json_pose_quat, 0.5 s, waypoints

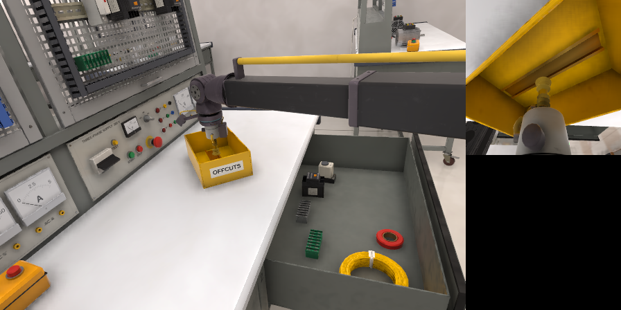R 449 974 838, 0 0 -100, 95 30 0, 40. Camera -257 604 1224, 82 37 -45, 35 -93 -13
{"arm": {"position": [0.449, 0.974, 0.838], "rotation": [0.001, -0.592, -0.806, -0.001], "gripper": 0.040}}

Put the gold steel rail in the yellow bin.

{"arm": {"position": [0.449, 0.974, 0.934], "rotation": [0.003, -0.588, -0.809, -0.001]}}
